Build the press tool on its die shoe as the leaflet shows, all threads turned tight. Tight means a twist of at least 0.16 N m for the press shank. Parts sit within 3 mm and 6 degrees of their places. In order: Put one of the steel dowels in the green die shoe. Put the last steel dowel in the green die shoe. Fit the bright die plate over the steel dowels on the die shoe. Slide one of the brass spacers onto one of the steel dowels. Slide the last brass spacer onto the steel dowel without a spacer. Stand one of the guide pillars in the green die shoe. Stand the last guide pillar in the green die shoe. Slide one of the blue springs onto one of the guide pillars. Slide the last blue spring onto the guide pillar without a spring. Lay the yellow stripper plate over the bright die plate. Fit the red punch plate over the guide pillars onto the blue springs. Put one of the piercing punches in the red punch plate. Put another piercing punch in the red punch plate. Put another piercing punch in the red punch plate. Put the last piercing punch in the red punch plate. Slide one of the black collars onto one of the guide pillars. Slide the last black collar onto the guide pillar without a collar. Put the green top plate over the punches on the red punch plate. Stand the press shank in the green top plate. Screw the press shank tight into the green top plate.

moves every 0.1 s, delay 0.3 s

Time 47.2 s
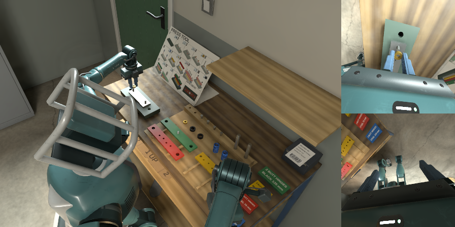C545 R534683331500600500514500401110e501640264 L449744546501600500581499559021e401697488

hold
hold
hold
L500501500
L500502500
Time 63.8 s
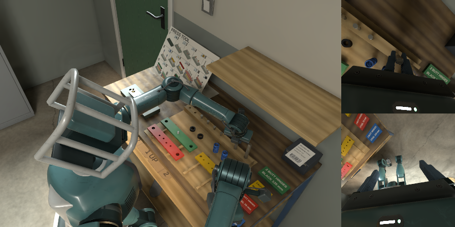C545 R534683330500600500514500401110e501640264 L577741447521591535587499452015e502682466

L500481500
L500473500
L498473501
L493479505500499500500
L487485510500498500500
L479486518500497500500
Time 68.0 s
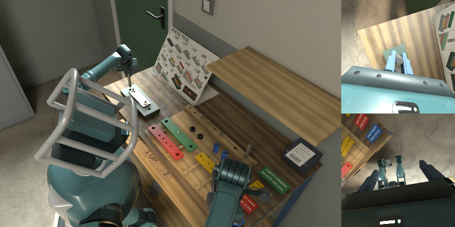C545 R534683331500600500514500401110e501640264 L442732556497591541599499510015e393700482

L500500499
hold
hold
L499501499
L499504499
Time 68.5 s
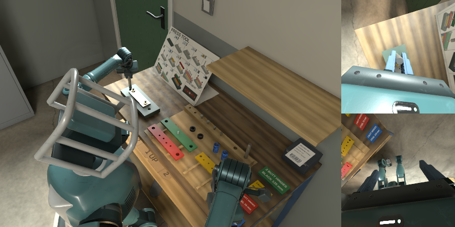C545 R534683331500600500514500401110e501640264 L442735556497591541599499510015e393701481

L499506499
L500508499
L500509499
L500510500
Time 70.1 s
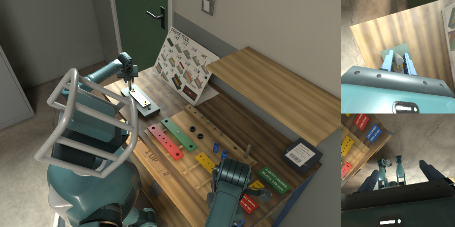C545 R534683330500600500514500401110e501640264 L442742556497591540599499511027e392702480

L500484500e501499501
L501472499e503498503
L502463499e505495505
L507465495500501501500e506493506
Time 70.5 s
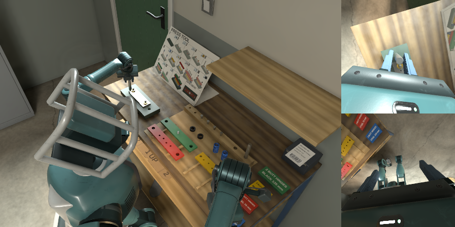C545 R534683331500600500514500401110e501640264 L442740556497591540599499511027e392702480

L513477489500502501500
L522488482500503500500
L530496475500504500500
L536499469500504500500e507499505
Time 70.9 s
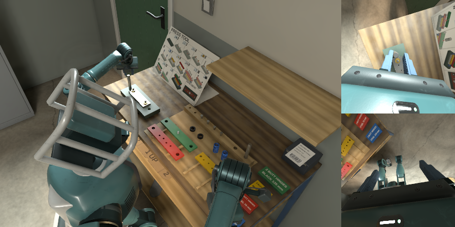C545 R534683330500600500514500401110e501640264 L444727554497591541600499510027e394700482

L539501466500505500500e511500507
L541500465500505500500e514498509
L542500465500505500500e517495511
L541500465499505500500e519494512
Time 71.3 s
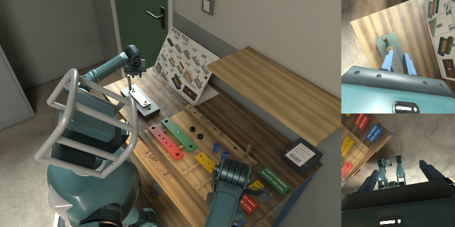C545 R534683330500600500514500401110e501640264 L457725543499591541600499504027e396699484

L541500465499505499500e523491513
L541500464499505500500e524491513
L541500464500505500500e528490513
L542500465500505500500
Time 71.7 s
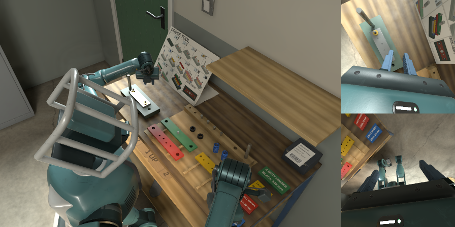C545 R534683330500600500514500401110e501640264 L475725528502591541600500497027e403697488

L541501465500505500500
L541500465499506500500
L541500465499506499500
L542500465500505499500
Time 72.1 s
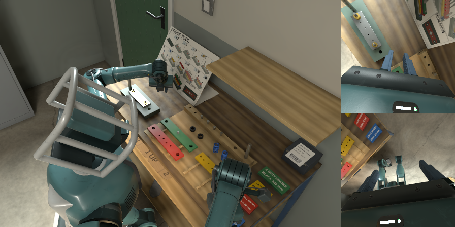C545 R534683331500600500514500401110e501640264 L492725513504591541599500490027e415692494

L542500465500505500500
L542500464500505500500
L541500465499505500500
L541500465499506499500
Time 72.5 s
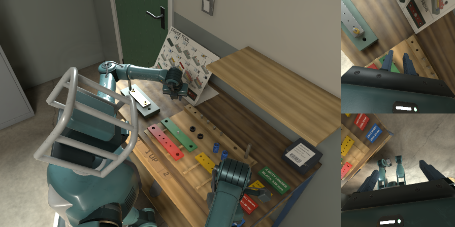C545 R534683331500600500514500401110e501640264 L510725498508591540598500482027e432685498

L541499465500506499500
L541499464500505500500
L541500464500505500500
L541501465500505500500
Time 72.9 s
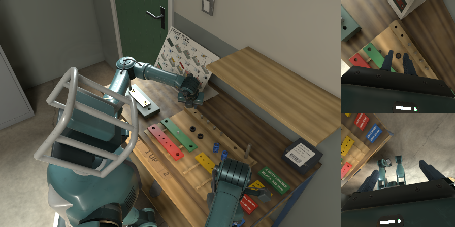C545 R534683331500600500514500401110e501640264 L527725483511591539597499474027e452678497

L541500465500505499500e543491476
L542499465500506499500
L542499465500506499500
L541499465500505500500
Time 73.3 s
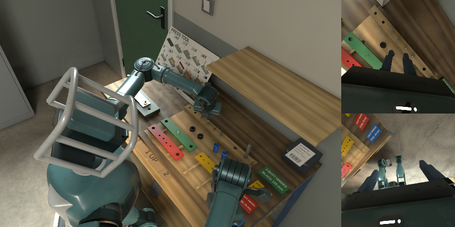C545 R534683331500600500514500401110e501640264 L545725468513591538595500468027e473675490

L541500464500505500500
L541500464500505499500
L540500465500506499500
L538500468499505499500
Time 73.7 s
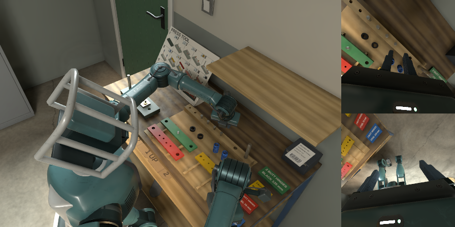C545 R534683331500600500514500401110e501640264 L563724453516591537592500461027e490672477

L534500472499504499500
L526502478500503500500
L517502485500503500500
L510502492
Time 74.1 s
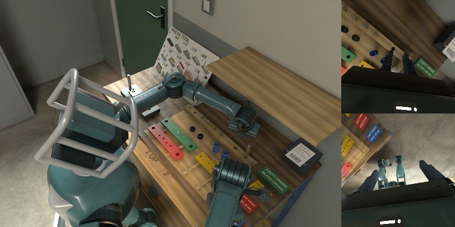C545 R534683330500600500514500401110e501640264 L579724439519592535589499454027e504673461

hold
L501501500
hold
hold
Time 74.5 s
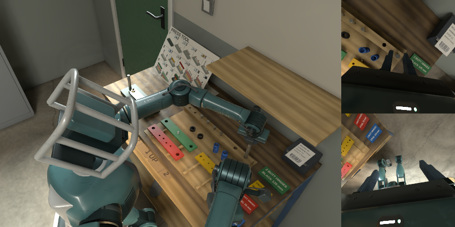C545 R534683330500600500514500401110e501640264 L586725433520592534587499451027e509674451

L500503500
L500507500501500499500
L500515501
L500522501
L500528501
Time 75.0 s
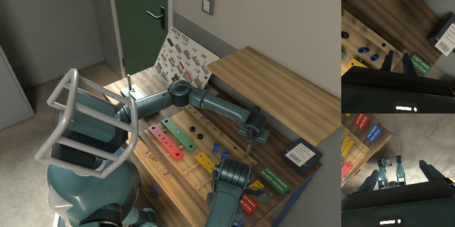C545 R534683330500600500514500401110e501640264 L586726433520592535587499451027e509674451

L500529500
L500523500
L500515500
L500507500
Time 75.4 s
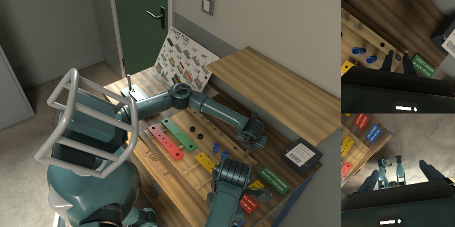C545 R534683330500600500514500401110e501640264 L586736433521591535587499451027e510678452

hold
hold
L500500500500500500480
hold
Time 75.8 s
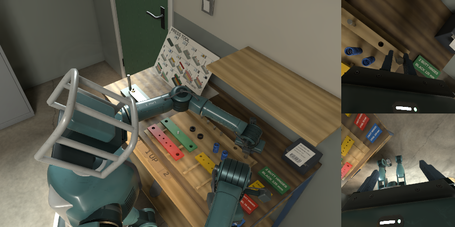C545 R534683330500600500514500401110e501640264 L586741433521591535587499452027e510682451

hold
hold
hold
hold
hold
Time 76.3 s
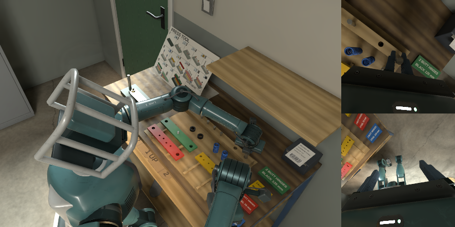C545 R534683330500600500514500401110e501640264 L586742433521591535587499452016e510682451

hold
L500489500
L500478500
L500472500
L498475501
L492481505500499500500
L486486510500498500500
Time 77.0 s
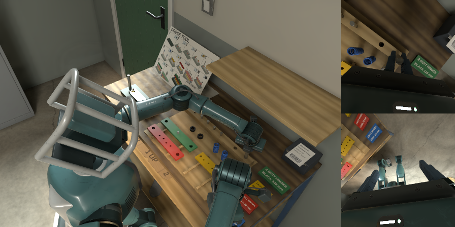C545 R534683331500600500514500401110e501640264 L586737434521591535587499451015e510680452

L477489517500496500500
L469489523500495500500
L461491528500494500500
L457492531500493501500
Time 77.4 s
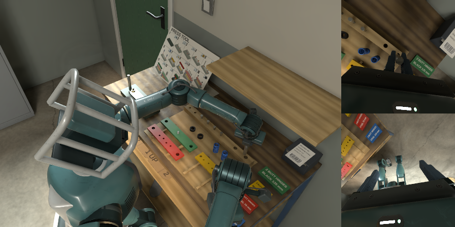C545 R534683330500600500514500401110e501640264 L583729436520591536588499453015e508676455

L455495533500493501500
L455498533500493501500
L456500532500493500500
L456500532500492500500e462500529
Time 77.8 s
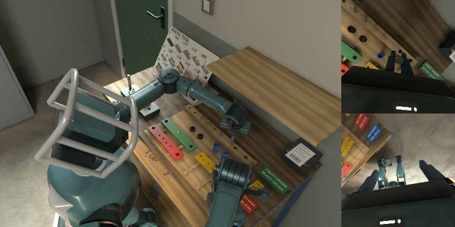C545 R534683331500600500514500401110e501640264 L568725447518591537592498460015e497673470

L455499532500493501500e459500527
L455499533500493501500
L455500533500493500500
L455500532500493500500
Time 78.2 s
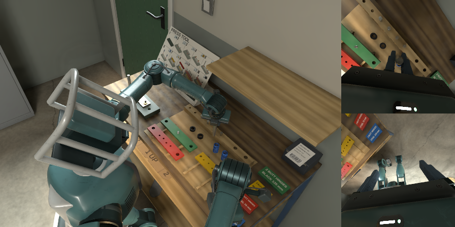C545 R534683331500600500514500401110e501640264 L549725460514591539595498470015e481673484

L455500532500493501500
L456500532500493501500
L456501532501493500500
L456501532501493500500
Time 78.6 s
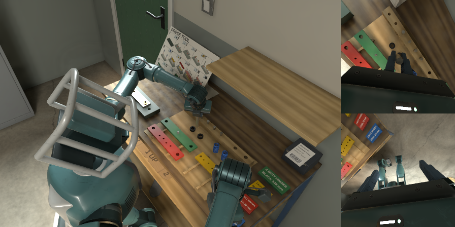C545 R534683331500600500514500401110e501640264 L530725474510591540598498479015e462676494

L456501532500493501500
L456502532500493501500
L456503532500493500500
L455503532500493500500e453520489
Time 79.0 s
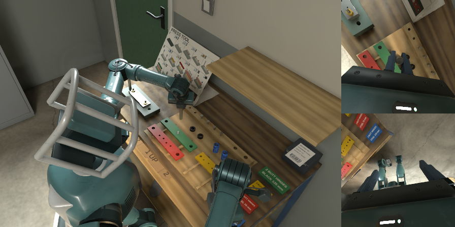C545 R534683331500600500514500401110e501640264 L511726488506591541599498489015e441682498

L456504531500493500500
L458506530500493500500
L462507527500494501500e463506485
L468506523501495501500
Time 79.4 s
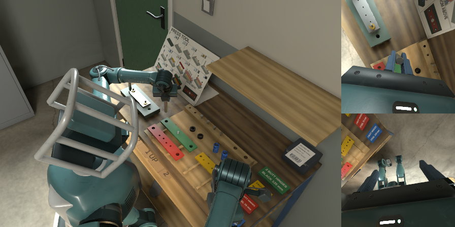C545 R534683331500600500514500401110e501640264 L492727501502591541600499499015e419690496

L477507516501496500500
L485509510
L493510505500499500500
L498510502
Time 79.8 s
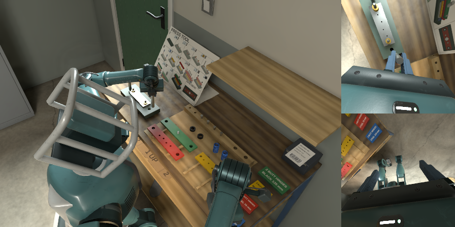C545 R534683330500600500514500401110e501640264 L476730513498591541600499508015e403694489

L500507500
hold
hold
hold
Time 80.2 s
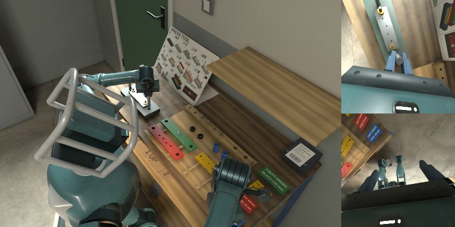C545 R534683331500600500514500401110e501640264 L472734516497591541599499510015e399695487

L500500499
L500501499
L500503499
L500506499
L500509499
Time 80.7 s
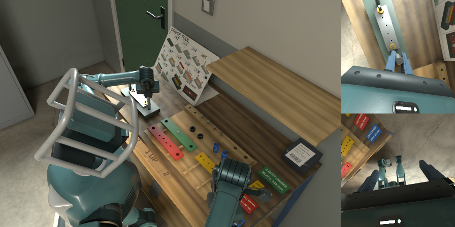C545 R534683331500600500514500401110e501640264 L472735516497591541599499510015e399695487

L499510500
L499510500
L500510500e501502500
L500507500e502504500
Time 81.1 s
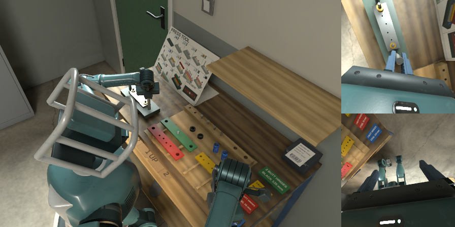C545 R534683331500600500514500401110e501640264 L472738515497591541599499510015e399694487

L500504500
hold
hold
hold
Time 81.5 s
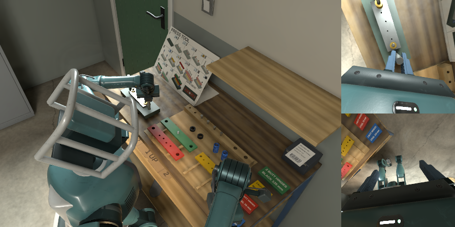C545 R534683330500600500514500401110e501641264 L472742515497591541599499510015e399695486

L500500500499499500512
hold
L500500500500500500500
hold
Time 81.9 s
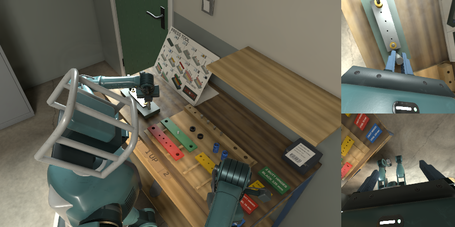C545 R534683331500600500514500401110e501640264 L472742515497591541599499510015e398695486

hold
hold
L500498500
L500490500
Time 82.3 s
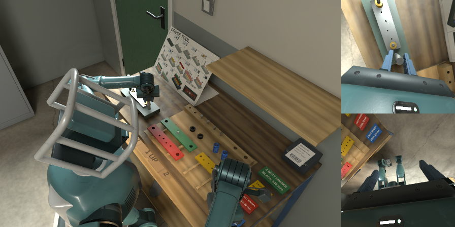C545 R534683330500600500514500401110e501640264 L472742515497591541599499511027e398695486

L501480499
L503469498
L506463496499499500500
L512468490498497500500e518488511
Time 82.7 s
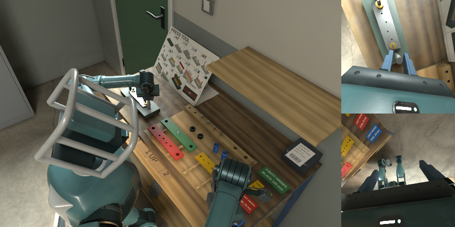C545 R534683331500600500514500401110e501640264 L472739515497591541599499511027e399695486

L520478483497496499511e523483513
L529490476496495499500
L535497471495494498500
L538501468495493498500
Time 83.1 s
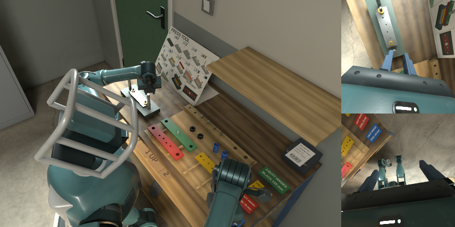C545 R534683330500600500514500401110e501641264 L475726512496592539599498513027e403692489

L540501466495493498500
L540501465494493498500
L540501465494493498500
L540501466494492497500
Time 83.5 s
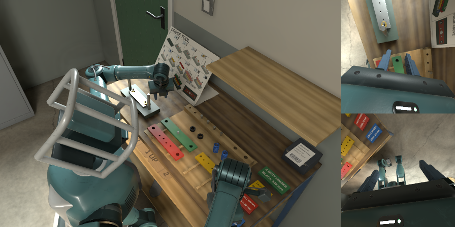C545 R534683331500600500514500401110e501640264 L490724500496595532597497522038e418687495

L541500465494492497500
L541500465494493497500
L541500466494493498500e544491494
L541500466494493498500
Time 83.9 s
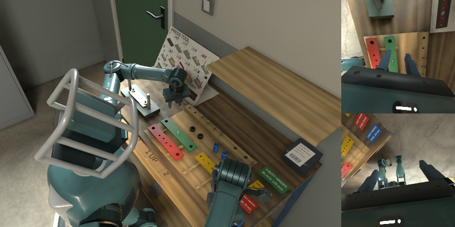C545 R534683330500600500514500401110e501640264 L507725485495597523594496533038e438684498

L541500466494493497500
L540501465494493497500
L540501466494493497500
L540503466495493498500
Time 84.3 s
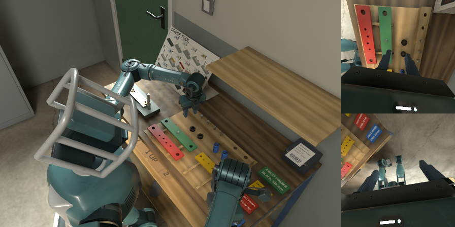C545 R534683331500600500514500401110e501640264 L525724470496599514590497543038e458681496

L539508467495493498500
L535518470495494498500
L528528476496495498500e523508485
L520534484497497498500e514509490
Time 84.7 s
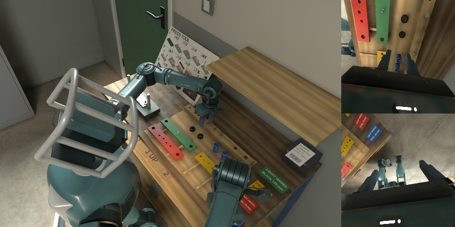C545 R534683330500600500514500401110e501640264 L542725456498600506585499553038e475680489

L512534490498498498500
L506529495
L502520499
L500511500
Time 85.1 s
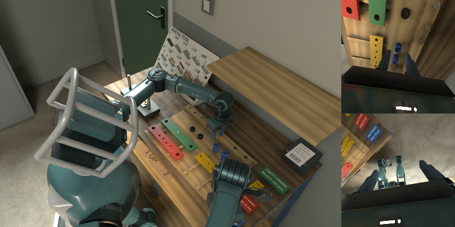C545 R534683330500600500514500401110e501640264 L553737447500600500581500558038e486683482

hold
hold
hold
L500503501
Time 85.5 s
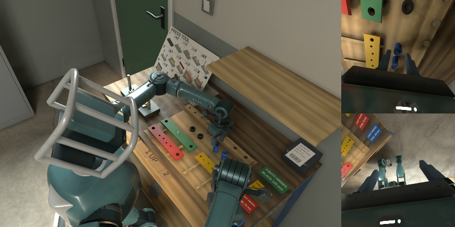C545 R534683331500600500514500401110e501640264 L554744446501600499581500559038e487687482

L499506501
L499513500
L499518500500499500500
L500518500
L500513500
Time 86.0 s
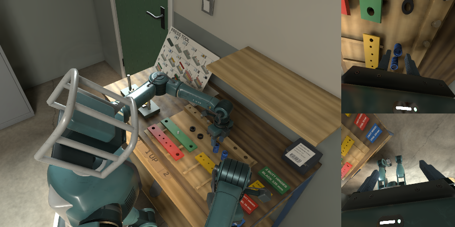C545 R534683330500600500514500401110e501640264 L554746446501600499581500559038e487687482

L500506500
L500502500
hold
L500500500500500500475
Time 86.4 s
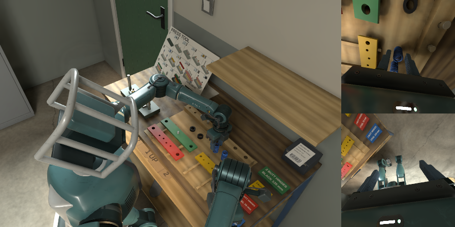C545 R534683331500600500514500401110e501640264 L553752446501600499580500559038e487690481

hold
hold
hold
hold
hold
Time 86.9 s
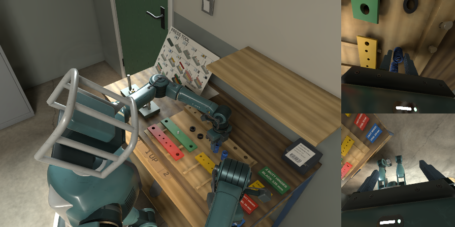C545 R534683330500600500514500401110e501640264 L553753446501600499581500559028e487690481

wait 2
L500498500
L500495500
L499490501
L497486503
L492482508
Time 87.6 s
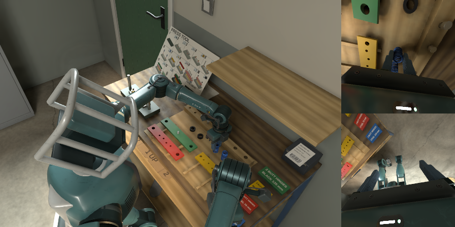C545 R534683331500600500514500401110e501640264 L553752446501600499581500559025e487690481

L486480514
L478478522
L471475528
L467474532
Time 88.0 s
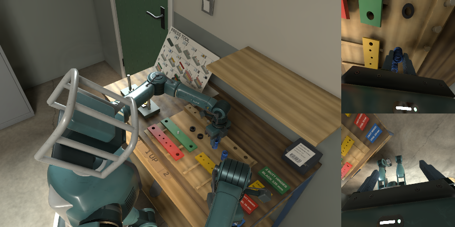C545 R534683330500600500514500401110e501640264 L551746448501600500581499559025e485688483

L465474534
L464474535
L464474535
L464476535
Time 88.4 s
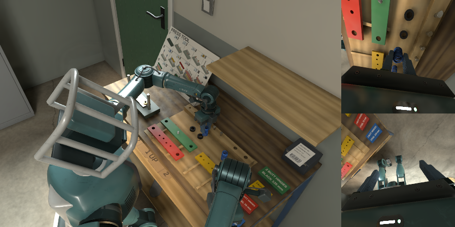C545 R534683331500600500514500401110e501640264 L539736460501600500581499559025e472685491

L464478536
L464480536
L464483535
L464487535
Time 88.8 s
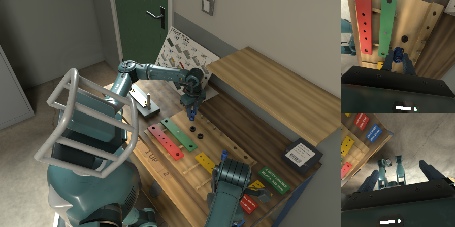C545 R534683330500600500514500401110e501640264 L523725475501600500581499559025e454683497

L465491535
L465496535
L464498536
L464500535
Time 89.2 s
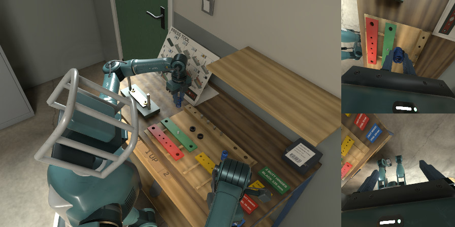C545 R534683330500600500514500401110e501640264 L508719490501600500581499559025e437684498

L464500535e471507494
Re501502501 L464500535e474508493
L464500535
L464500535e477497493
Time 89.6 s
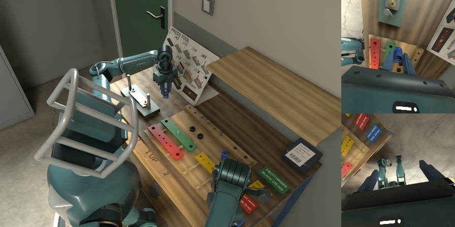C545 R534683330500600500514500401110e501640264 L493718505501600500581499559025e422685497

Re500499499 L464501536e478491492
Re500499500 L464500536e479485492
L464500535e483483492
L464499535e488487494
